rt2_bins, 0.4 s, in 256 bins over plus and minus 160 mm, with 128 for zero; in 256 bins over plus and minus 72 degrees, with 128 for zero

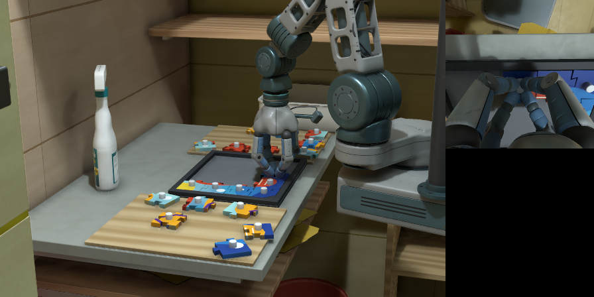R 357 81 36, 0 -1 -100, 50 87 -1, 9, tips 0 -14 157, 14 0 157, 0 14 157, -14 0 157. Base. Camera -466 1528 614, 53 -79 -30, -83 -55 -2

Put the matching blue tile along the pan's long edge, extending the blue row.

0 128 128 128 128 128 128 217 128 116 131 144 128 133 128 143 133 114 128 133 128 128 128
